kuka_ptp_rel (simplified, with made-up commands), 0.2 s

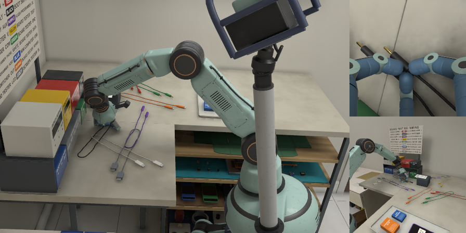R joints -8 28 83 -38 66 -66, 549 -57 854, 3 -54 -84, -5 84 -54, 8, tips 0 -15 132, 11 4 132, -9 3 133. Torso joints 114. Base. Camera -55 1137 1683, 24 -83 -51, -95 -31 6

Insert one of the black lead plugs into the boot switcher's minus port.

GRIP(0.0)
SET_thumb({thumb_x 0.0, thumb_y 1.4, thumb_z -0.6})
SET_index({index_x -3.1, index_y -1.7, index_z -1.5})
SET_middle({middle_x 0.2, middle_y 0.4, middle_z -1.4})
